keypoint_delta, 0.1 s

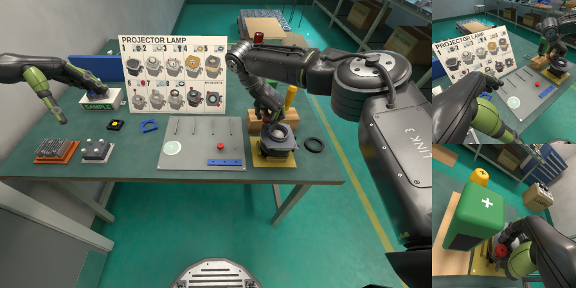R 170 435 466, 1 100 0, 94 -1 -34, 27, tips 15 26 123, 24 69 125, 7 69 125, -10 41 65, -21 39 59. L -297 267 336, 54 82 -21, -35 -1 -94, 96, tips 15 12 123, 21 -106 124, 4 -106 125, -13 -107 122, -28 -104 102. Base. Head -1 51. Camera 554, 0 78 63, 100 0 0

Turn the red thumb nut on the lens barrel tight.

R500498499518499493483500513t501508498i500496500m499496499r500500499l500500499 L500500500 B500500500
